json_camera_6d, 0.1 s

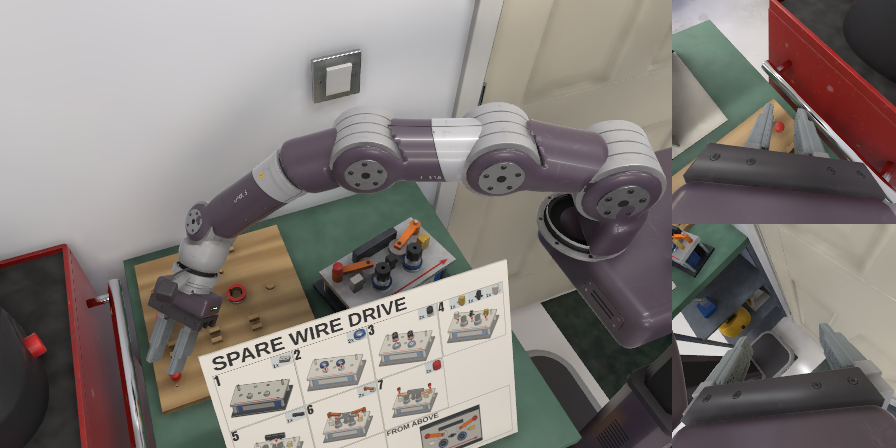R 677 -223 1085, -67 40 63, 23 -69 68, 94. L -262 208 869, -35 93 12, -88 -37 31, 31. Base. Camera 884, 0 -63 -77
{"right": {"position": [0.677, -0.223, 1.085], "rotation": [-0.709, -0.602, -0.367, 0.233, -0.692, 0.684], "gripper": 0.094}, "left": {"position": [-0.262, 0.208, 0.869], "rotation": [-0.333, 0.002, -0.943, -0.876, -0.370, 0.309], "gripper": 0.031}, "base": [0.000, 0.000, 0.000]}

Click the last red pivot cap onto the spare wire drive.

{"right": {"position": [0.677, -0.223, 1.085], "rotation": [-0.709, -0.602, -0.368, 0.233, -0.692, 0.684], "gripper": 0.094}, "left": {"position": [-0.262, 0.217, 0.879], "rotation": [-0.333, 0.002, -0.943, -0.876, -0.369, 0.309], "gripper": 0.031}, "base": [0.000, 0.000, 0.000]}
